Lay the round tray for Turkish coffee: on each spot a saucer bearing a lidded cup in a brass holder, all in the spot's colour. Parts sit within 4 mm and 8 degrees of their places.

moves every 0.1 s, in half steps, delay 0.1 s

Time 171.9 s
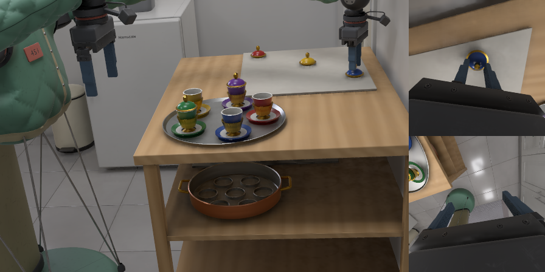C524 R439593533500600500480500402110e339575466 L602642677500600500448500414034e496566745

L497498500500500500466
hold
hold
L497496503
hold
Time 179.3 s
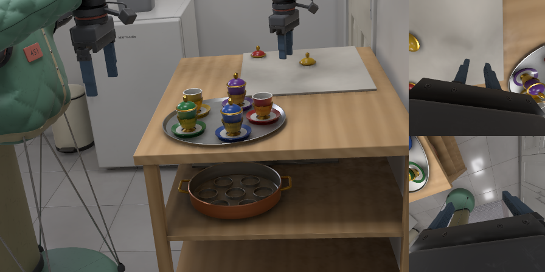C524 R439592533500600500480500402110e339575466 L551627675500600500448500414034e481546777

L543506593e490520528
L545506595e490524528
L543508596e493526525
L543508593e494522521
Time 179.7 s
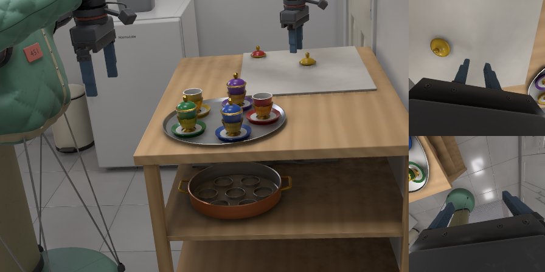C524 R439593533500600500480500402110e339575466 L562629696500600500448500414034e477549786

L541510592e496524517
L536512583e498522512
L528516564e502520504
L517516539
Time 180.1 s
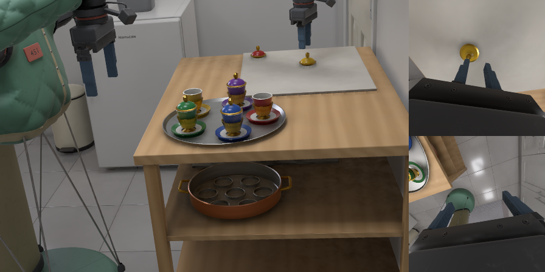C524 R439593533500600500480500402110e339575466 L571632714500600500449499414034e474553793

L508510519
hold
hold
hold
L497498503
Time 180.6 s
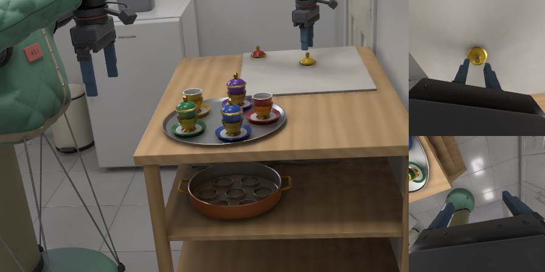C524 R439593533500600500480500402110e339575466 L573635718500600500448500414034e474555794

hold
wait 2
L497514500
L497528500
L499532502
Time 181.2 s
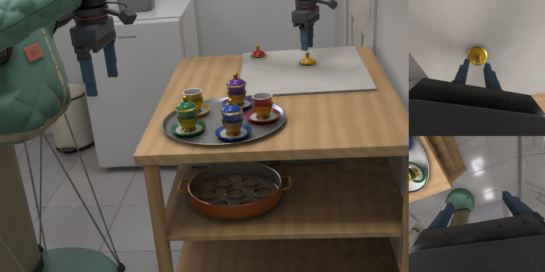C524 R439592533500600500480500402110e339575466 L573636718500600500449500414034e474556794

L499524502
L497512503
L497500503
hold
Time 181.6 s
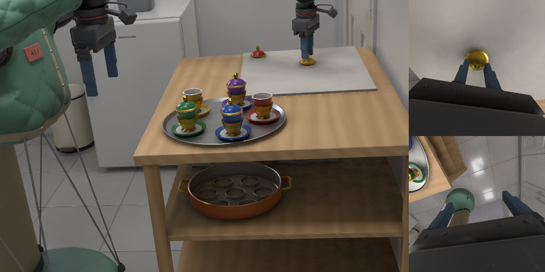C524 R439593533500600500480500402110e339575466 L573642718500600500449500414034e475558794

hold
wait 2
L499498502500500500466
hold
hold
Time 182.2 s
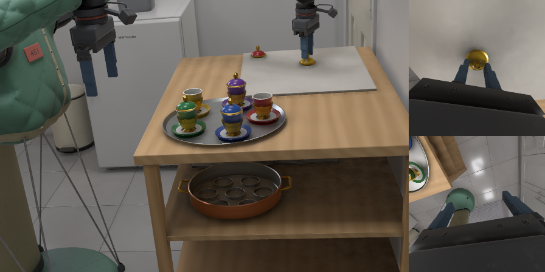C524 R439593533500600500480500402110e339575466 L573642718500600500449500414034e475559794

hold
hold
hold
L496486502e507496488
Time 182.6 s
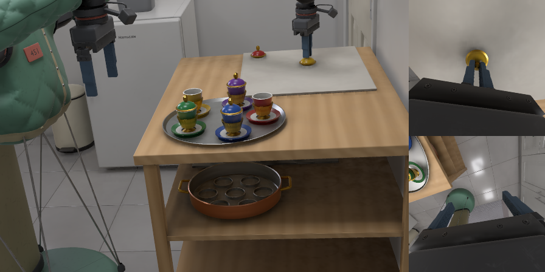C524 R439593533500600500480500402110e339575466 L573642718500600500449500414012e475559794

L494468498e503486490
L481452485e502482491
L462444467e502482491
L448446450e499478492
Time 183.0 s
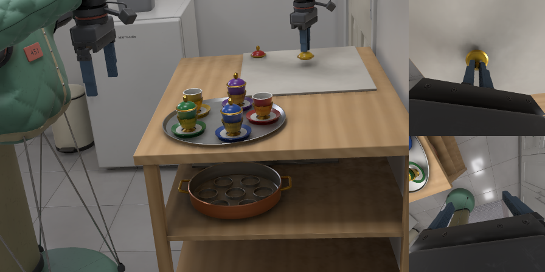C524 R439593533500600500480500402110e339575466 L570635715500600500449500414012e474555794

L433460436e502478488
L427476431e504480485
L425486427
L422488425
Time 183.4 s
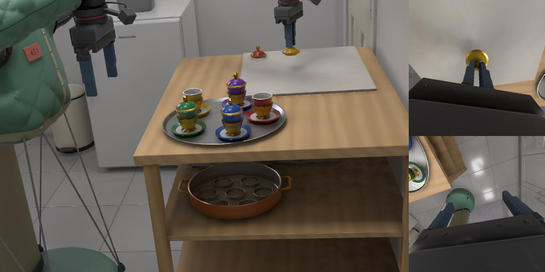C524 R439593533500600500480500402110e339575466 L555627701500600500449501414012e472549794

L422490427e512490479
L422490427e514486473
L424490426e516484467
L425490427e519486464
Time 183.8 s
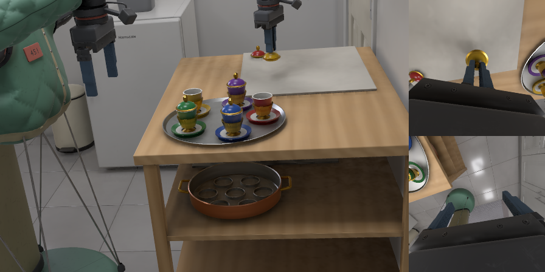C524 R439593533500600500480500402110e339575466 L538626684500600500449501414012e473545791

L424488429e520488462
L425490430e520486459
L425490430e521484455
L422488427e522482451
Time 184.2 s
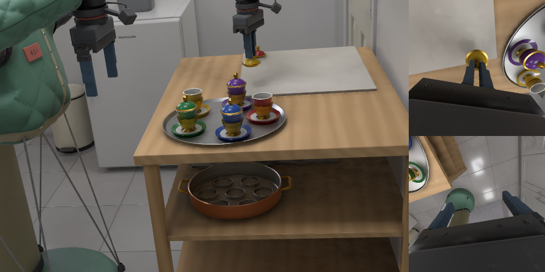C524 R439593533500600500480500402110e339575466 L521624668500600500449500414012e475541784

L424488426e524482445
L425490427e524484442
L422490427e523484436
L422490427e523484434
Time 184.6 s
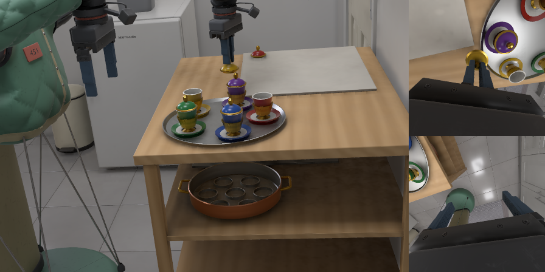C524 R439593533500600500480500402110e340575466 L504622652500600500449500414012e479536774

L424488429e524486429
L424490429e522484425
L429496432e519484425
L441502445
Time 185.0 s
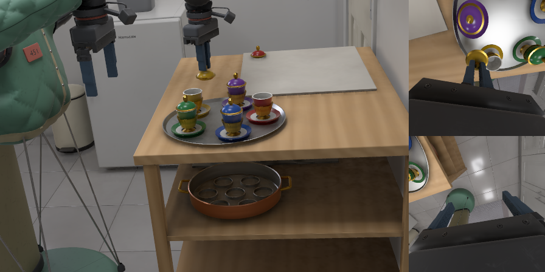C524 R439593533500600500480500402110e340575466 L487620636500600500449501414012e482530759

L459508462
L473508479
L489502494
hold
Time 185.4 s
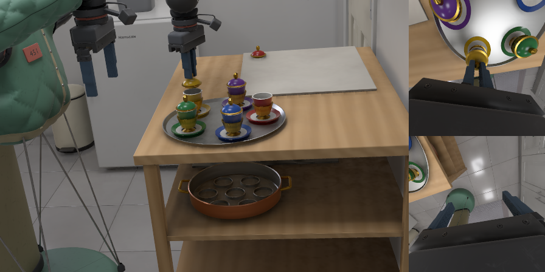C524 R439593533500600500480500402110e340575466 L479622628500600500448500414012e484529749

hold
hold
hold
hold
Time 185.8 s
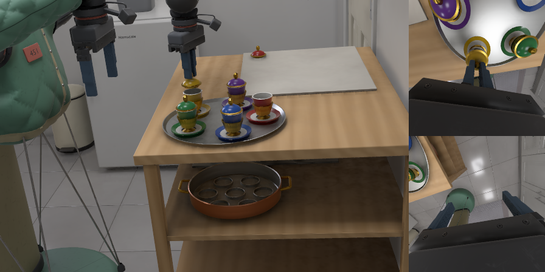C524 R439592533500600500480500402110e340575466 L480622628500600500448500414012e484529749

hold
L499496502
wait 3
L497512503
L499524502
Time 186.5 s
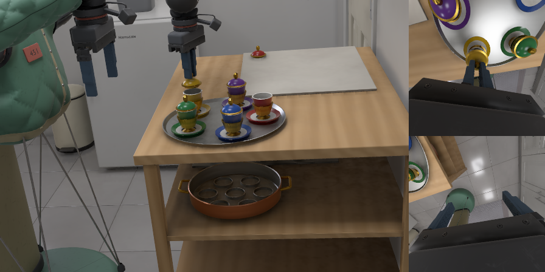C524 R439593533500600500480500402110e340575466 L480622628500600500448500414012e484529749

L499522502
L499516502
hold
L497500503
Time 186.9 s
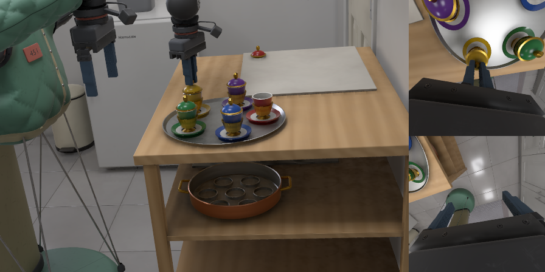C524 R439593533500600500480500402110e340575466 L480627628500600500449500414012e486532748

hold
hold
L499498502500500500522
hold
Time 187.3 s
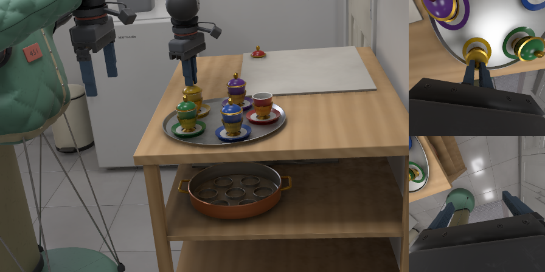C524 R439593533500600500480500402110e340575466 L480627628500600500448500414012e486532748

hold
L497498503
L497494503
L499478502e499492494
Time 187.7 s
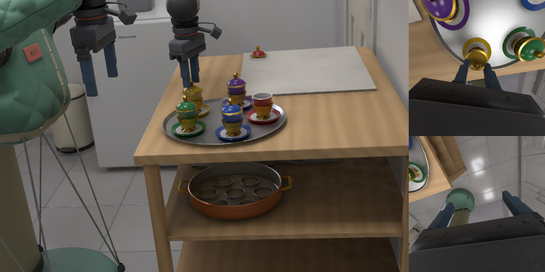C524 R439593533500600500480500402110e340575466 L480628628500600500448500414034e486532748

L502462507e493486502
L511460532e488492531
L522468562e484502559
L532482585e481512577
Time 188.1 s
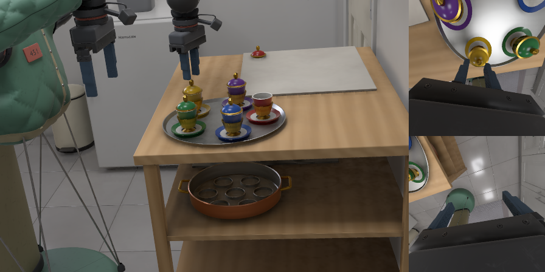C524 R439593533500600500480500402110e340575466 L481622630500600500448500414034e484529752

L536496596e479522583
L536506596e479528578
L539508595e475528580
L539508595e472528580
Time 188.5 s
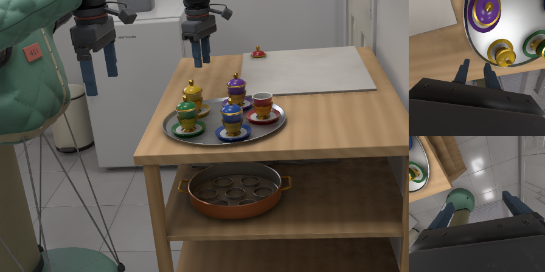C524 R439592534500600500480500402110e340575466 L489620650500600500448500414034e478532771

L537508594e471528571
L538508597e468530572
L539508598e465532572
L539508598e465532566
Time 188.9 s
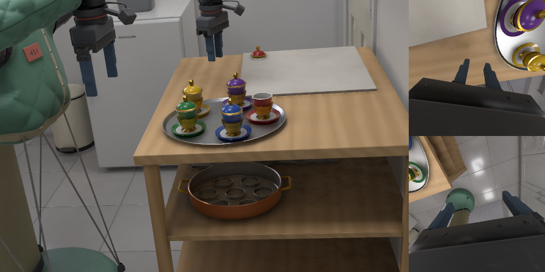C524 R439593533500600500480500402110e340575466 L498623670500600500448500414034e470538790

L538508597e464530561
L538508597e463528555
L537508594e464530551
L538508597e464530548
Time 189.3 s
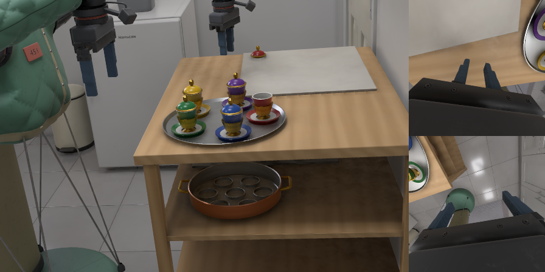C524 R439593533500600500480500402110e339575466 L508625691500600500448500414034e461544806

L538508597e465528544
L539508598e465532544
L539508595e468528536
L537508594e469522532
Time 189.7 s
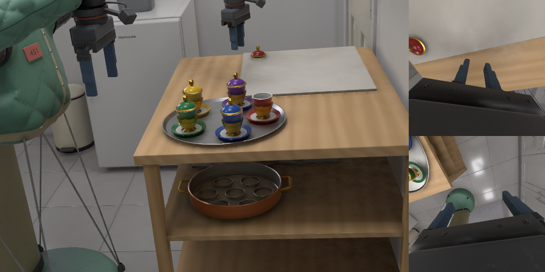C524 R439592533500600500480500402110e339575466 L517627712500600500448500414034e451551819

L539508595e472524529
L539508595e474524526
L537508594e478520521
L534510592e479520519
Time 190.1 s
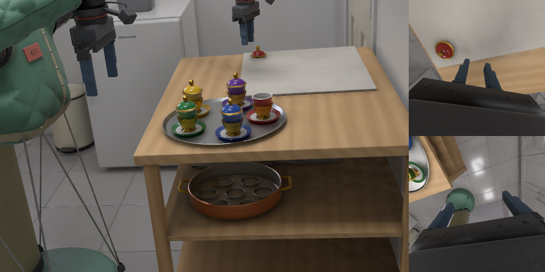C524 R439592533500600500480500402110e339575466 L526630733500600500448500414034e443557827

L532514582e487518513
L524518563e495514506
L516516541e503508500
L506508518
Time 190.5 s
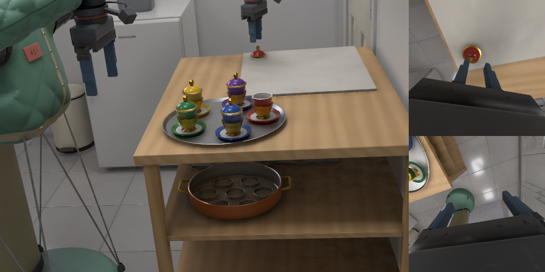C524 R439592534500600500480500402110e339575466 L534633750500600500448499414034e438561831

hold
hold
hold
L497498500
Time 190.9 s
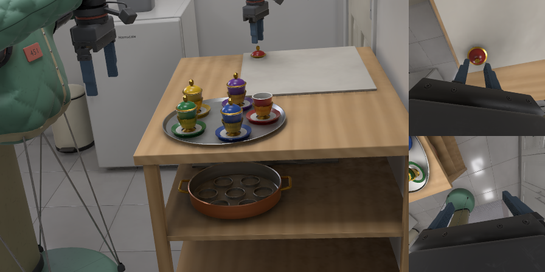C524 R439592534500600500480500402110e340575466 L535635753500600500448500414034e437561832

hold
L497498497
hold
hold
hold
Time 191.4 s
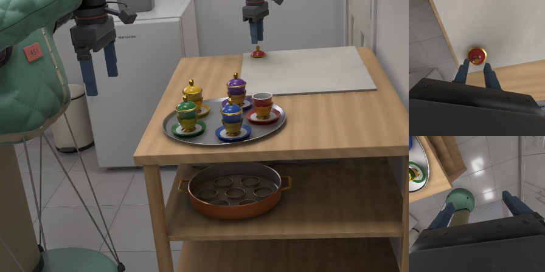C524 R439592534500600500480500402110e340575466 L535635752500600500449500414034e438561832

L499512502
L499528502
L497530500
L497522500
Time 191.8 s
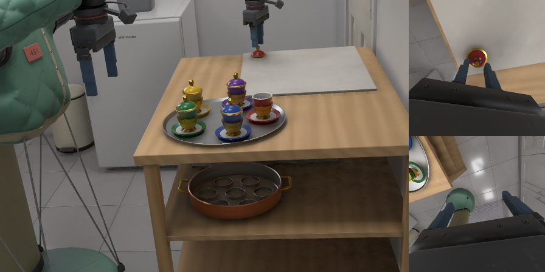C524 R439592534500600500480500402110e340575466 L535639752500600500449500414034e438563832

L497512500
hold
hold
hold
hold
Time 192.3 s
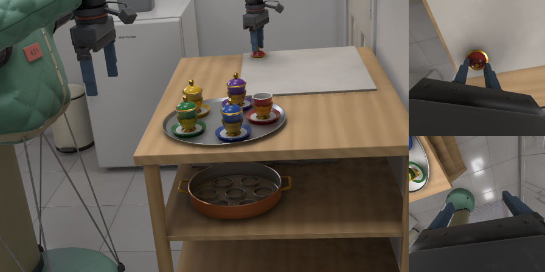C524 R439592534500600500480500402110e340575466 L535642752500600500449500414034e438564832

hold
L500496500
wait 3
L497496500500500500466
hold
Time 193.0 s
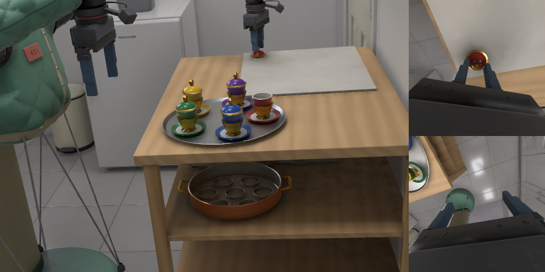C524 R439592534500600500480500402110e340575466 L535642752500600500449500414034e439564832

hold
L499498502
hold
hold
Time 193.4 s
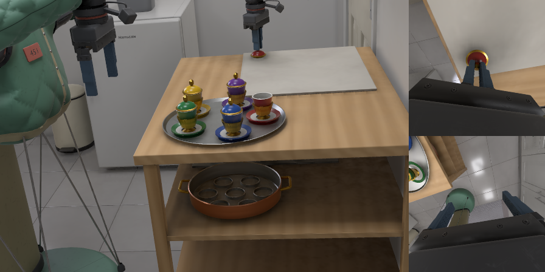C524 R439592533500600500480500402110e340575466 L535641753500600500449500414012e439564832

L497488497
L498468493
L497450475
L496442448
L494448421
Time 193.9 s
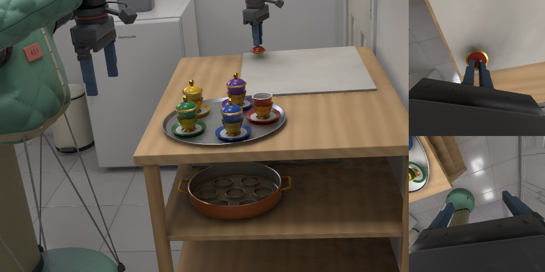C524 R439592534500600500480500402110e340575466 L535636750500600500448500414012e439562831

L494460403
L494476393e562468445
L494486393e564468439
L494488393e564470436
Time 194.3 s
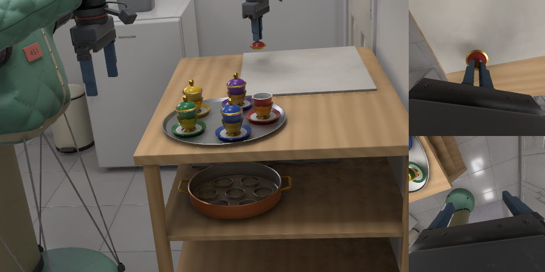C524 R439593533500600500480500402110e340575466 L534628730500600500449500414012e449556822

L493490394e564476433
L491490393e564480430
L492490391e563480425
L496490394e561480421
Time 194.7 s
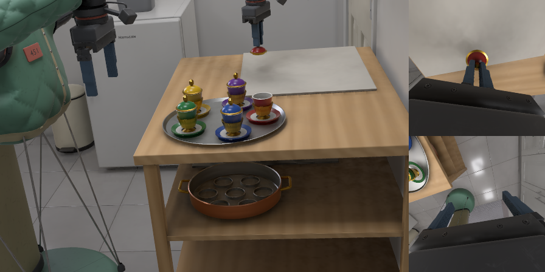C524 R439592533500600500480500402110e340575466 L532626703500600501449500414012e464548805

L494490390e560480415
L493490394e558484415
L493490394e556486411
L493490394e553490409
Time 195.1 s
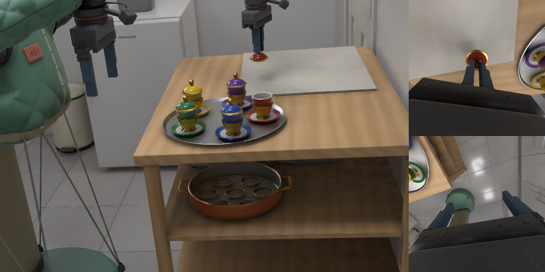C524 R439593533500600500480500402110e339575466 L531624682500600501449500414012e472545791

L493490394e548492408
L494488395e545492405
L494488393e543492399
L494490395e539496400
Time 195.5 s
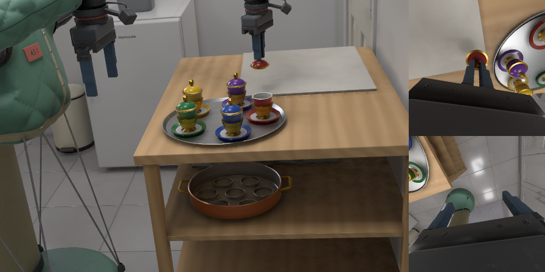C524 R439593533500600500480500402110e339575466 L529622657500600500448500414012e482541772

L493490394e537500396
L494490395e533502395
L494490395e528504394
L495492398e524506396
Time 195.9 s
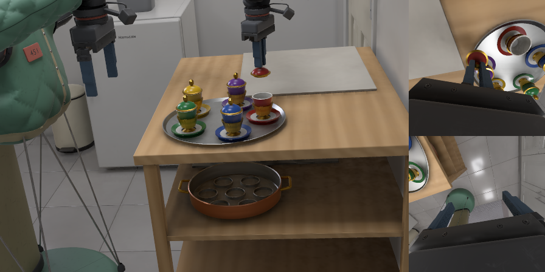C524 R439593533500600500480500402110e340575466 L528621633500600501449500414012e488539751

L495494401e521510397
L494500418e517514411
L494508441e514518432
L497508469
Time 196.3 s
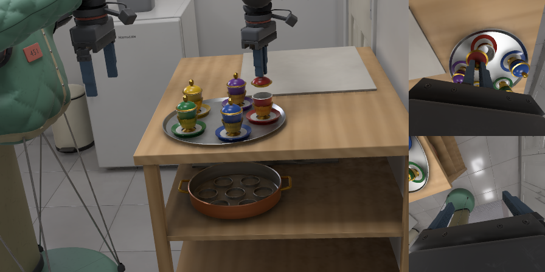C524 R439593533500600500480500402110e340575466 L526621611500600501449500414012e491539731

L498502490
hold
hold
hold
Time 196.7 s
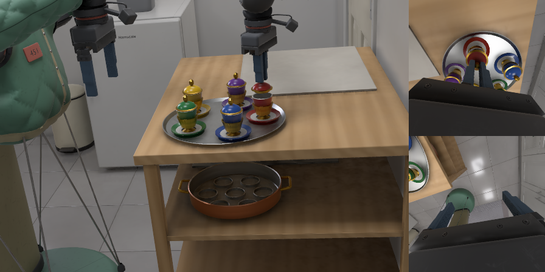C524 R439592533500600500480500402110e340574466 L526622607500600500448500414012e492540727

hold
L499498502
L499498504
hold
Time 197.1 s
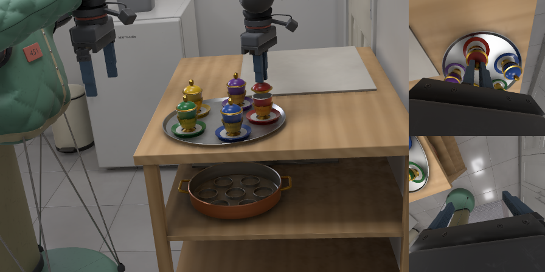C524 R439593533500600500480500402110e340575466 L526622607500600500448500414012e492540727

hold
hold
hold
L497510503
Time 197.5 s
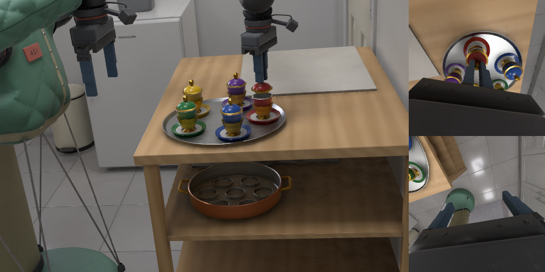C524 R439593533500600500480500402110e340575466 L526622607500600500448500414012e492540727

L497522503
L497522503
L499514502
L499506502
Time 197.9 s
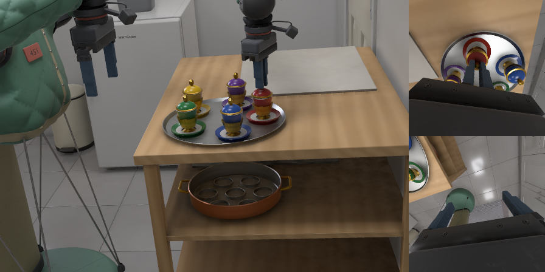C524 R439593533500600500480500402110e340575466 L526627607500600500449500414012e493542727

hold
hold
hold
L499500502500500500540
L499500502500500500540
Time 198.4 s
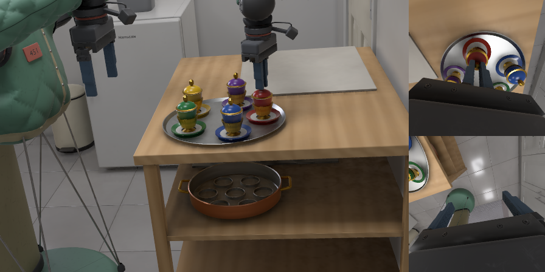C524 R439593533500600500480500402110e340575466 L526627607500600500449500414012e493543727

L497500503498500499540
L497496503498500499540
L497494503500500500538
hold
